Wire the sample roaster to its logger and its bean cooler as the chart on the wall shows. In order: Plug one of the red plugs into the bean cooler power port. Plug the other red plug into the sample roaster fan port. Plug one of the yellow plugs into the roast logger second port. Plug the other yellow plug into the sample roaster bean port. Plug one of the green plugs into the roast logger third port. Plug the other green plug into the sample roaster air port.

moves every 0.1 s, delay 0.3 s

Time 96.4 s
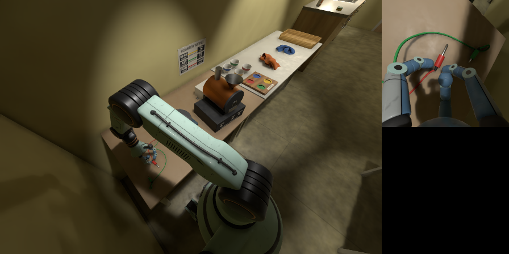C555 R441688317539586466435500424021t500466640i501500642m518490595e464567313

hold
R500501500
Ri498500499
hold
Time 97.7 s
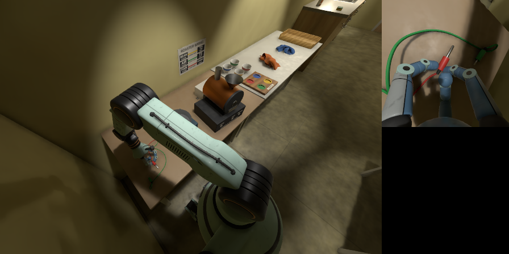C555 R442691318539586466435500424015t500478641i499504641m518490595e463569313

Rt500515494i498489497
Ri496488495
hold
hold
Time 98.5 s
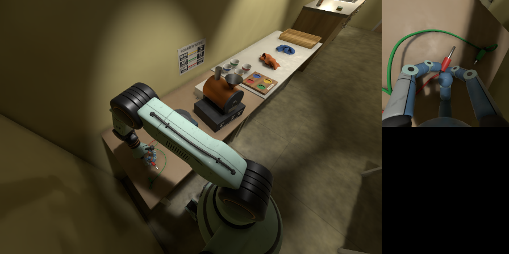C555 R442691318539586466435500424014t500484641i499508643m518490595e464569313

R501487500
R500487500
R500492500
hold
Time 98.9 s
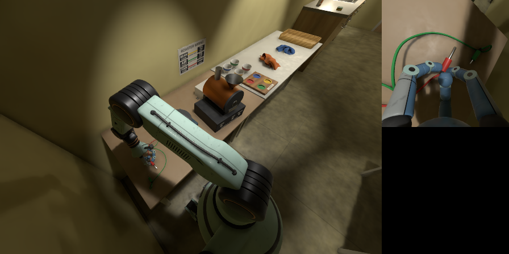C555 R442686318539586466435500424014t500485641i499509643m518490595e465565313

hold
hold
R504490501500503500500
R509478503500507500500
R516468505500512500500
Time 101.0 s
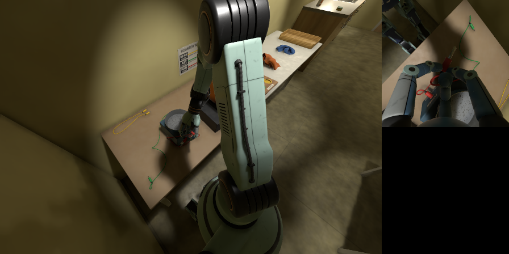C555 R499652341468585459421500561014t500485641i499509643m518490595e525525321

R537504510501531499500
R536504510500530499500
R537506510500530500500
R543511511500530500500
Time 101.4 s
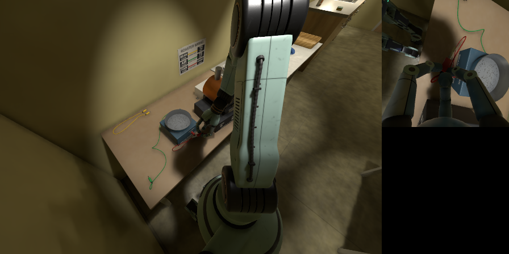C555 R519653347453586479458500591014t500485641i499509643m518490595e538523320

R547515512500529499500
R545519511500530499500
R540522509500531499500
R536523507500531499500
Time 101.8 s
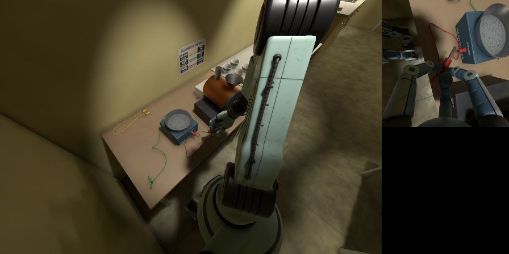C555 R537657353448585501503500600014t500485641i499509643m518490595e551525322

R533524507500531499500
R530524507500527498500
R526523508500522498500
R516522511500517499500
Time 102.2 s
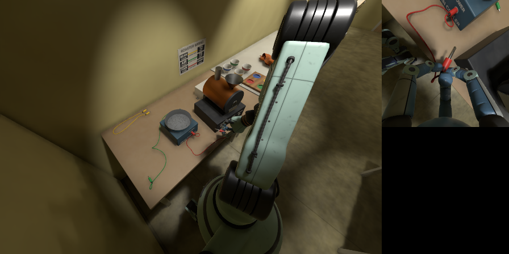C555 R555666357454585525548501588014t500485641i499509643m518490595e563531325

R506521513501512499500
R500518513501508499500
R498514511500506499500
R498508506
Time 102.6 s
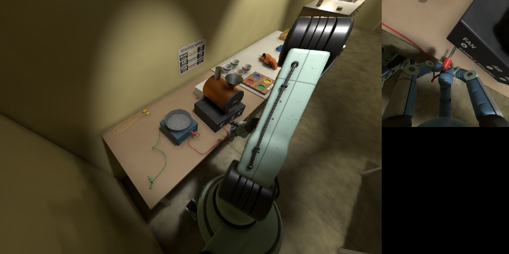C555 R564677362465586538574500567014t500485641i499509643m518490595e569539331

hold
R500500500
hold
R500500501
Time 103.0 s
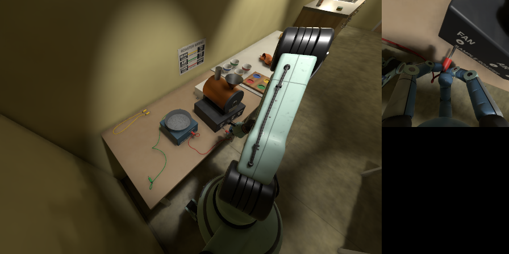C555 R564681365468586539577500563014t500485641i499509643m518490595e568542334

R498500505
R497499509500501500500
R498499507
hold
R500500500
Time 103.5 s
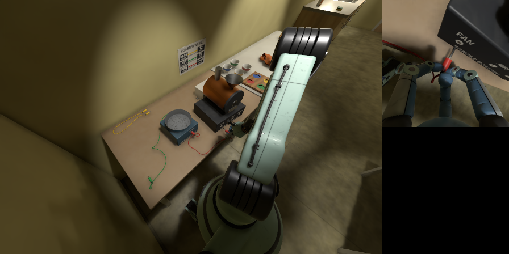C555 R563681367468586539577500563014t500485641i499509643m518490595e567542335

hold
hold
hold
R500500501499500500500
R499500502
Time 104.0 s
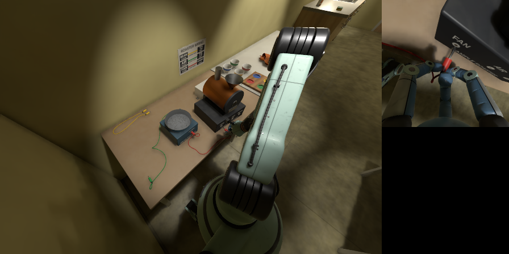C555 R563681368468586540578500563014t500485641i499509643m518490595e567542335

R498500502
R497500503
R496500505
R496500505
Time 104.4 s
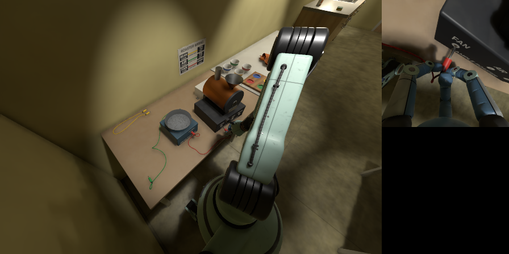C555 R563681369468586539578500563014t500485641i499509643m518490595e566542335

R497500505
R498500503
hold
hold
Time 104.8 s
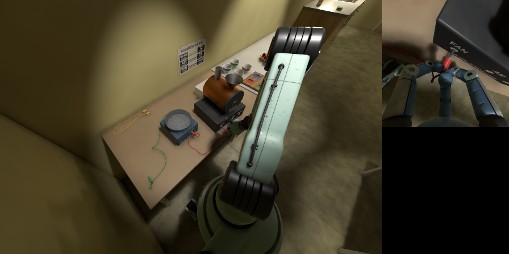C555 R561681371468586539578500563014t500485641i499509643m518490595e565543336

R498500501503500496500
R497500502506500492500
R497500501507500491500
R497500502506500492500
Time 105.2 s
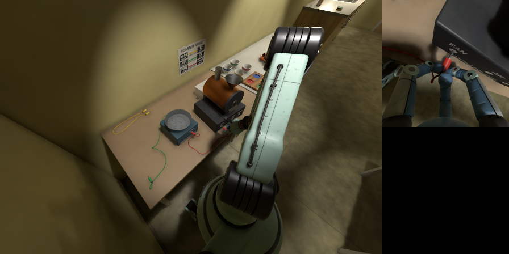C555 R560681371472586542578495563014t500485641i498509643m518490595e563542336

R498500504500500500500
R499499505494500509500
R500500505491500513500
R500501505490500514500
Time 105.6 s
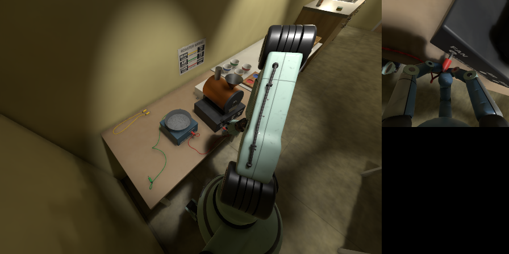C555 R560681372477586545577488562014t500485641i497509642m518490595e561542337

R500500505489500514500
R501501505489500514500
R501501504490500514500
R500501504490500513500
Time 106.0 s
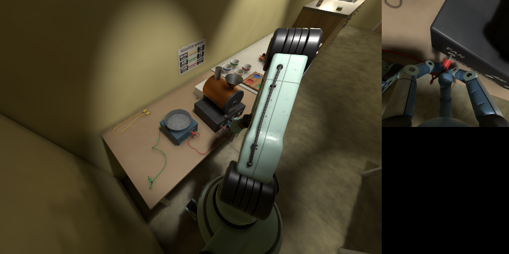C555 R559681373460585533577513563014t500485641i496509642m518490595e566544337

R500501503493500508500
hold
hold
Rt500492500i505492499
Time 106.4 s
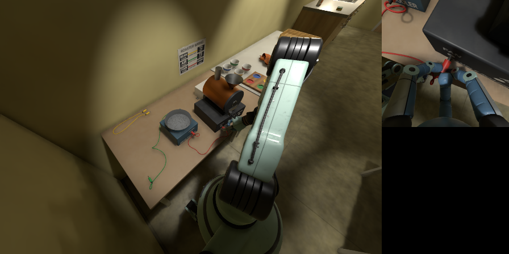C555 R559681373445581521573533560014t500485641i496509642m518490595e571550339

Rt500490502i505493499
Rt500493500i506493499
Rt500493500i505493499
Rt500491500
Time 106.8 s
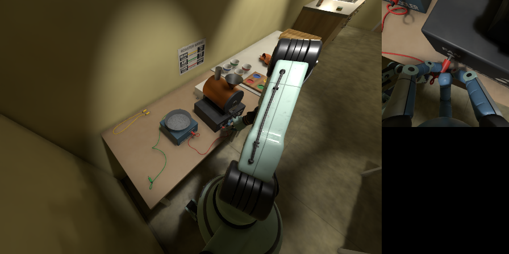C555 R560681374445581521573534560015t500480641i498506641m518490595e571550339

Rt500490501i503492500
Rt500489501i501491501
Rt500489501i499490500
Rt500490500i499490500
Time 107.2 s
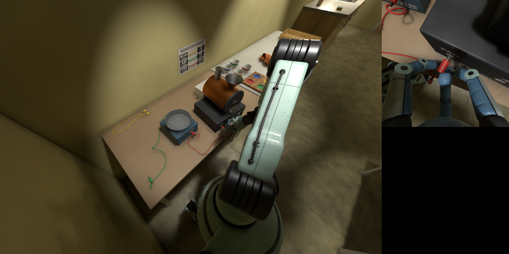C555 R560682374445581521573534559022t500470642i500506641m518490595e571550339

Rt500493500i499489498
Ri499489496
Ri500490496
R499500499500501501500t500499501i503488496
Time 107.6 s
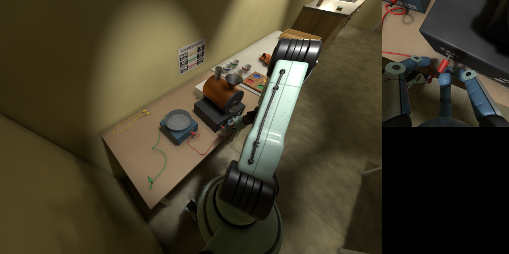C555 R560681374445581521573534559029t500457642i498505643m518490595e571550339

R504502502503502503500i505489497
R508503504507504504500i506490497
R508503501508505505500i506490497
R506503496508505505500i504495498
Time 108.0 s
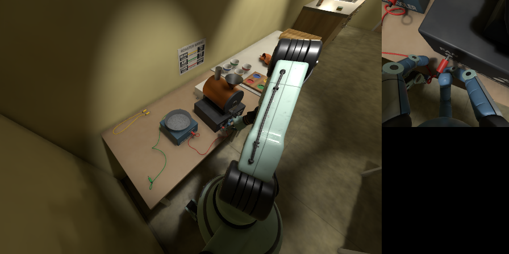C555 R561682374444580524573534559028t500456643i500501641m518490595e573551339

R504504492508505505500i499503501
R504504490508505505500t500501499i495510503
R500502491506503503500i493509503
R496499494i494508502
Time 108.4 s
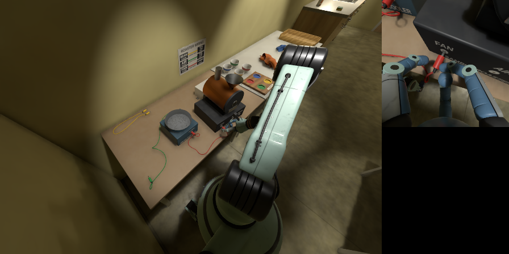C555 R563683374441572537575532557033t500455643i505493639m518490595e579555338

R496499497t500501500i499501500
Rt500501500i501498500
Ri502497499
hold
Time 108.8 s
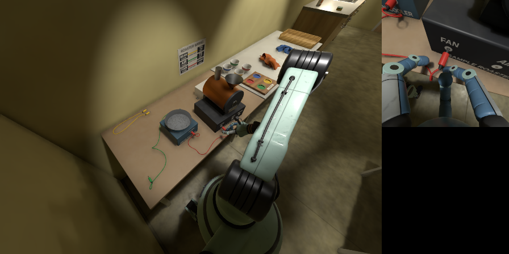C555 R563683371440568542576531557029t500457642i499504642m518490595e582556337

Rt500502500
Rt500520498
Rt500511504
Rt500511503
Rt500512502
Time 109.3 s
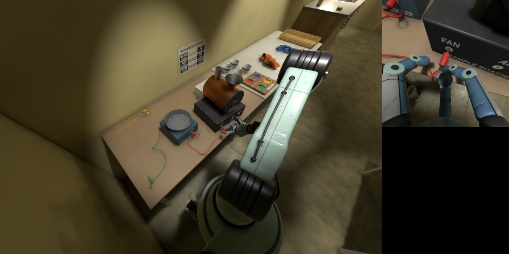C555 R563683371440568542576531557020t500468642i500501641m518490595e582556337

Rt500516499
Rt500517497
Rt500520493i501499500
Rt500521491i502496500
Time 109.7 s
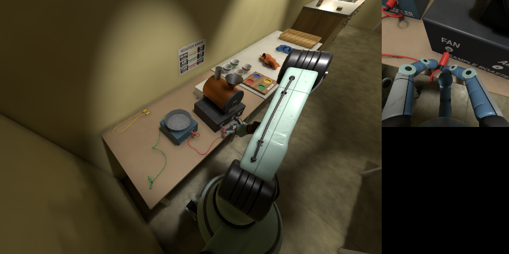C555 R563683371440568542576531557012t500479645i500501641m518490595e582556337

Rt500521490i502493500
Rt500521490i502489499
Rt500521490i501487498
Ri499486497
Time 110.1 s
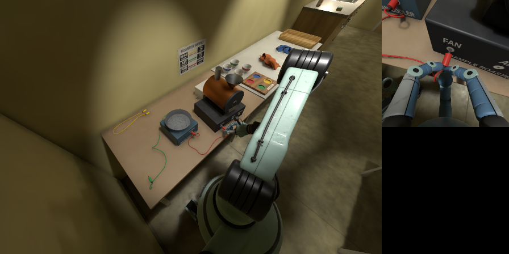C555 R563683371440568542576531557009t500487645i501505642m518490595e582556337

hold
R501502504500501499500
R499501504503501495500
R496500503507501490500
R494500503509500488500
